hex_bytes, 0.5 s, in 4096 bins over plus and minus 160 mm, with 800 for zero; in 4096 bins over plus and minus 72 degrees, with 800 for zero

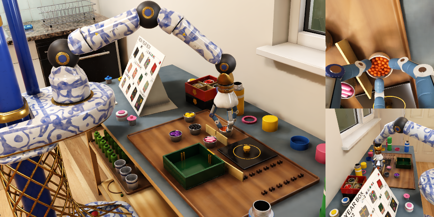R 191 676 1214, 0 100 -1, 93 -1 -37, 36, tips 0 -25 146, 23 13 146, -24 13 146. Base. Camera 725, -4 43 90, 100 8 0

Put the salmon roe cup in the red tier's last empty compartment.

7FC8056C5800800800D9780081E7EE7D57E47E982B7E77EA800800800
